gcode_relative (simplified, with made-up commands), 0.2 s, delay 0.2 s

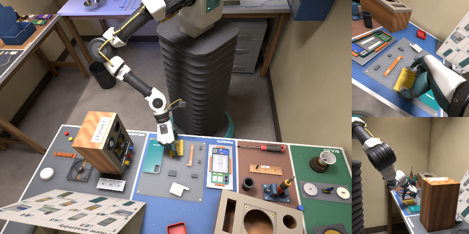R 271 -438 44, 18 18 -97, 74 -68 0, 51, tips 15 2 124, 15 92 126, 6 43 74, -10 40 66, -21 39 59. Base. Camera 650 -675 867, -49 33 -81, 66 75 -9

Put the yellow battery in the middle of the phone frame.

G91 G1 X0.0 Y0.0 Z0.0 A0.0 B0.0 C0.0 S50.9
